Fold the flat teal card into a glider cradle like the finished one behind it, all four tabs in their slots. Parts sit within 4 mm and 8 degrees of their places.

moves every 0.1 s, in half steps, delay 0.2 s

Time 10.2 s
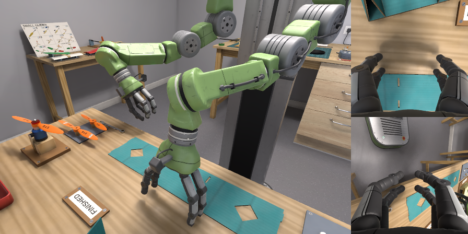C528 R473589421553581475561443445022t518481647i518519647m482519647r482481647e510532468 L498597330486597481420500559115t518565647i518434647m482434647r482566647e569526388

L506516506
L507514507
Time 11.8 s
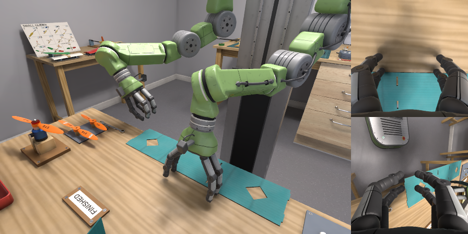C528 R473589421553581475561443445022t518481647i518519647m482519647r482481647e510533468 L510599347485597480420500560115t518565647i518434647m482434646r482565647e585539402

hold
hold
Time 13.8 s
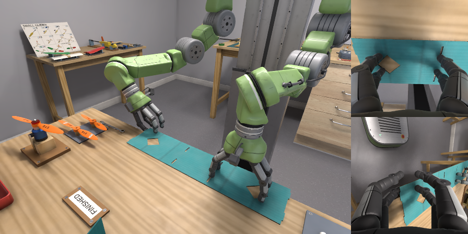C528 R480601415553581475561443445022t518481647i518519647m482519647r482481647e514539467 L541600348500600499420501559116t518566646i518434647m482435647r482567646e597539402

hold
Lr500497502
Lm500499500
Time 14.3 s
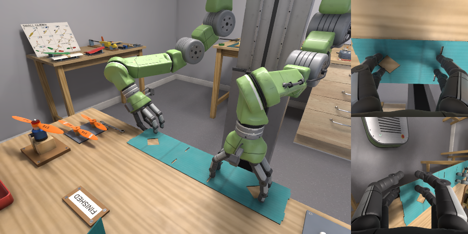C528 R480601415553581475561443445022t518481647i518519647m482519647r482481647e514539467 L541600348500600500420500559115t518566646i518434647m482435647r482567646e597539402

Lr500496501
R500500500 Lm500499499
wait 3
R502486497504500509500 Lr500495501
R506472494509498520500 Lm500500501r500495502
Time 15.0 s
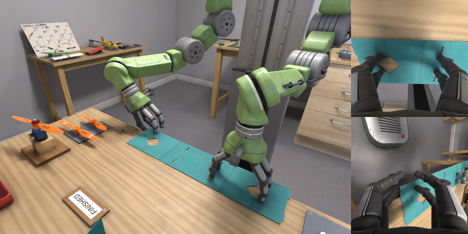C528 R480601415553581475561443445022t518481647i518519647m482519647r482481647e514539467 L541600348500600500420500559115t518566646i518434646m482434646r482567646e597539402

R510468495514496527500
R512470496518496532500 Lr500495502
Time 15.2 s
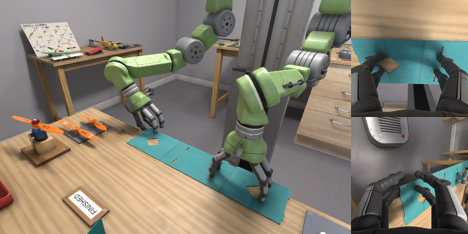C528 R480600414549584477564447444022t518481647i518519647m482519647r482481647e517539467 L541600348500600500420500559116t518566646i518434646m482434646r482566646e597539402

R510476495518496535500 Lm500501500
R511482493517496534500 Lr500494502
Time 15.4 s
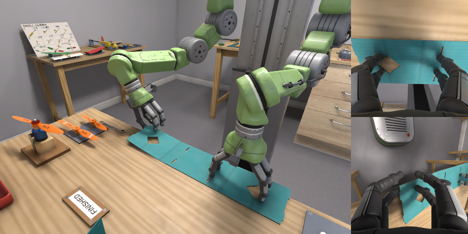C528 R481597414540590482570457443022t518481647i518519647m482519647r482480647e521538468 L541600348500600500420500559116t518566646i518434646m482434647r482566646e597539402

R514486492518496532500
R513488494518498535500r500502499
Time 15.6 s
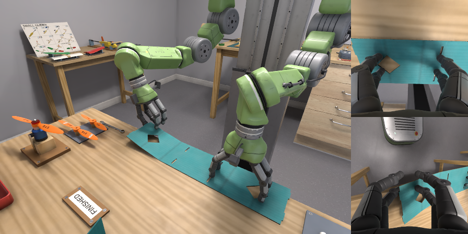C528 R482595414529595489575471441022t518481647i518519647m482519647r482480647e525538469 L541600348500600500420500559116t518566646i518434646m482434646r482567646e597539402

R514490492517498534500r500503499
R515492491517498534500
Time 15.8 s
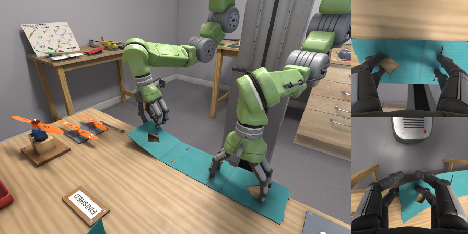C528 R482593413517598495579484441022t518481647i518519647m482519647r482479647e528538470 L541600348500600500420500559116t518566646i518434646m482434646r482567646e597539402

R517494492517498534500r500505499 Lr500493502
R518498490518498535500r500506498
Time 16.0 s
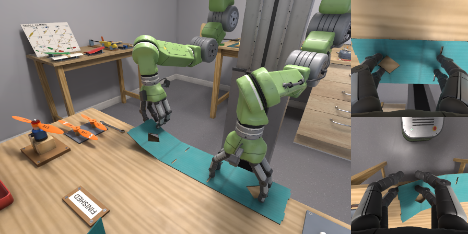C528 R483592413505600501580497440023t518481647i518519647m482519647r482478647e530539470 L541600348500600500420500559116t518566646i518434646m482434646r482567646e597539402

R518500490519500533500r500507498 Lm500502500
R519500488522500533500r500508498 Li500501501m500502501
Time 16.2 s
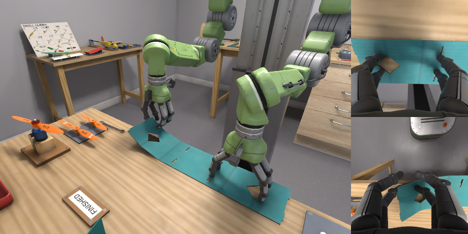C528 R484592412492599507580511441023t518481647i518519647m482519647r482477647e532539471 L541600348500600500420500559116t518566646i518434646m482434646r482566646e597539402

R519500488523500531500r500508498
R520500487523500531500r500509498 Lr500493502
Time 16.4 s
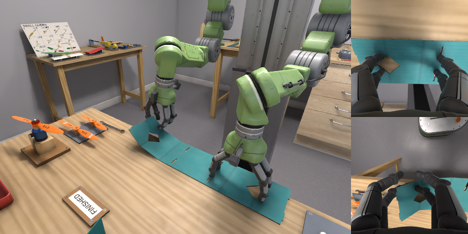C528 R485591411480597514578524442023t518481647i518519647m482519647r482478647e533539470 L541600348500600500420500559116t518566646i518434646m482434646r482566646e597539402

R520500487523500531500
R523502486526500530500r500509498 Lr500492502
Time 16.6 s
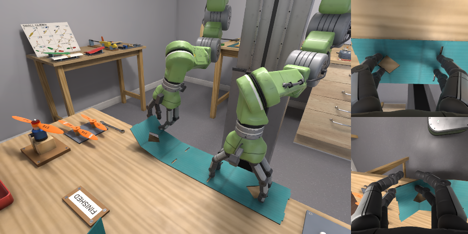C528 R487591410469593522574538444023t518481647i518519647m482519647r482478647e533538467 L541600348500600500420500559116t518566646i518434647m482434647r482566646e597539402

R524502484526500530500r500508498 Li500502500
R525498483522498528500 Lr500492503
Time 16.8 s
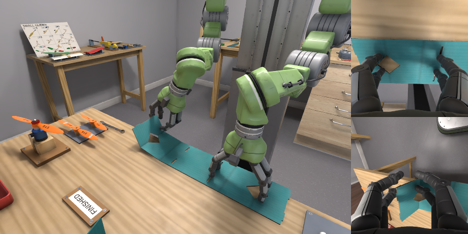C528 R488591409459586529569551448023t518481647i518519647m482519647r482480646e534538464 L541600348500600500420500559116t518566646i518434647m482434647r482566646e597539402

R534486476
R544472471502500501500
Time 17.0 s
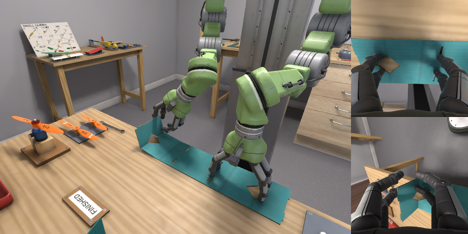C528 R490591408450578537563562453023t518481647i518519647m482519647r482482646e535537459 L541600348500600500420500559116t518566646i518434647m482434647r482566646e597539402

R547462466491500487500
R549460467485500479500r500505499 Li500501500r500491502
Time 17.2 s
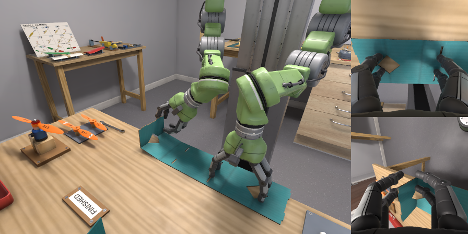C528 R494589405446575539560566456023t518481647i518519647m482519647r482482646e536535456 L541600348500600500420500559115t518566646i518435647m482435647r482566647e597539402

R550464465480500471500
R547474466480500468500r500504499
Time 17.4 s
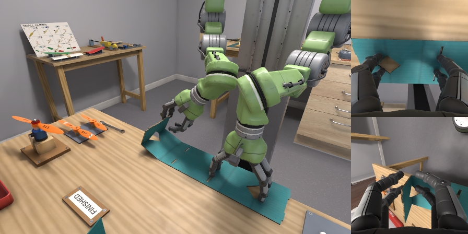C528 R499585401450579536563561453023t518481647i518519647m482519647r482483646e536533455 L541600348500600500420500559115t518566646i518435647m482435647r482567647e597539402

R542482470479500470500e496494502
R533488478481500474500t500498500i500502500m500502500r500502499e495498508 Lr500491502
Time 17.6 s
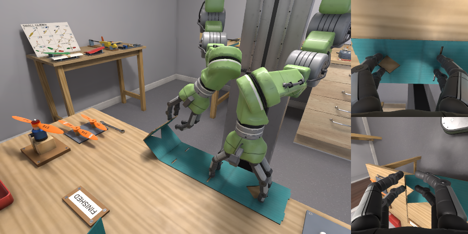C528 R504581397459586530569551449023t518481647i518519647m482519647r482482647e536531455 L541600348500600500420500559115t518566646i518435647m482435647r482566647e596539402

R504486498483500475500t500494500i500506500m500506500r500497499
R476482520483500475500r500495499 Lr500490502
